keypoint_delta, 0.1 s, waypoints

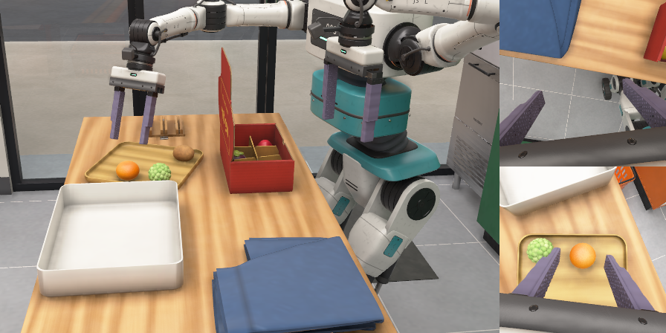R -283 581 1439, -14 93 -35, -93 0 37, 72. L 209 443 1197, 0 100 0, -44 0 90, 128. Base. Camera 691, 1 41 91, 100 -3 0

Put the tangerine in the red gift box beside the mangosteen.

R497517498498499496498499499 L500500500 B500500500
